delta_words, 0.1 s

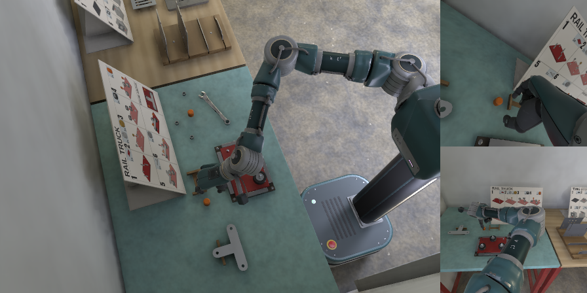R -32 1175 389, 0 100 0, -100 0 -6, 26, tips 15 18 124, 15 75 125, 7 43 74, -10 40 65, -21 38 58. Base. Camera 1245, 0 91 42, 100 0 0

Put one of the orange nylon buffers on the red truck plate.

R left 13 down 19 near 17 ccw 2 open 1t500500500i500499500m500500499r500500500l500501501 B500500500
